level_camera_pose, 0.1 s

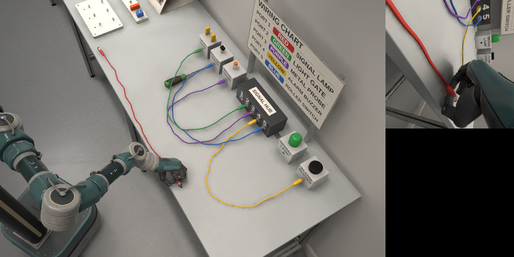R -53 1301 551, 33 80 -50, 84 -1 54, 2, tips 17 34 105, 18 60 107, 6 43 73, -10 41 65, -21 39 59. Base. Camera 1300, 0 86 52, 100 0 0
R487825388533580450584499554002t500500500i500500500m500500500r500500500l500500500 B500500500

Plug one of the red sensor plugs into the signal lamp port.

R486826387531582452584500554000t502514493i503486493m500500497r500500497l501500497
